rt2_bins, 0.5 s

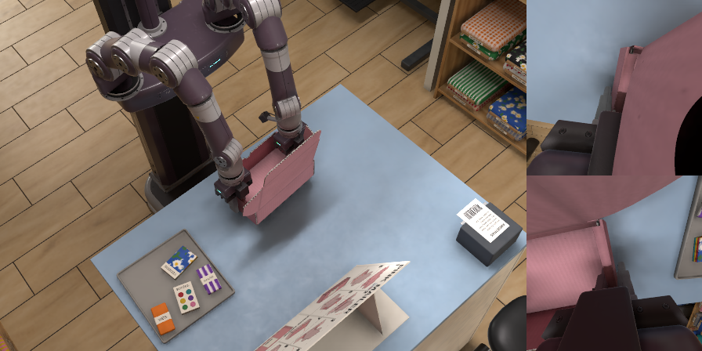R 486 -130 55, 9 -5 -99, 9 -99 6, 15. L 469 96 51, 9 0 -100, 9 -100 1, 13. Base. Camera 1310 -576 1584, -46 31 -83, 63 77 -7

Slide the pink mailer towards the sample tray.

0 128 128 128 129 128 128 224 128 128 128 129 128 128 237 138 77 128
